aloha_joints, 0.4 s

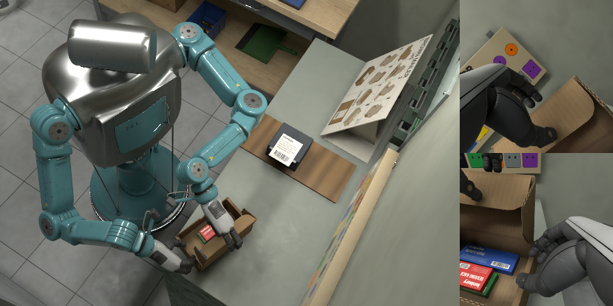R joints 38 28 -15 114 45 -80 53, 552 -154 921, 4 63 -78, 99 -12 -5, 31, tips 20 25 124, 23 70 125, 4 71 125. L joints 97 2 -80 85 29 -87 77, 618 -67 1022, 36 -1 -93, -93 3 -36, 46, tips 15 -16 125, 21 -77 125, 4 -77 125. Torso joints 239. Base. Camera 829 -365 2209, -30 36 -88, 67 74 8
[1.698, 0.033, -1.405, 1.488, 0.499, -1.523, 1.350, 0.47, 0.015, -0.016, 0.125, 0.021, -0.077, 0.125, 0.004, -0.077, 0.125, 0.661, 0.494, -0.258, 1.997, 0.786, -1.390, 0.925, 0.32, 0.020, 0.025, 0.124, 0.023, 0.070, 0.125, 0.004, 0.071, 0.125, 0.239, 0.000, 0.000, 0.000]

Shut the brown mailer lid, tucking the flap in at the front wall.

[1.678, 0.045, -1.414, 1.563, 0.478, -1.571, 1.387, 0.34, 0.015, -0.022, 0.124, 0.021, -0.072, 0.125, 0.004, -0.072, 0.125, 0.654, 0.489, -0.274, 1.980, 0.776, -1.393, 0.919, 0.35, 0.016, 0.023, 0.124, 0.021, 0.071, 0.125, 0.004, 0.072, 0.125, 0.238, 0.000, 0.000, 0.000]
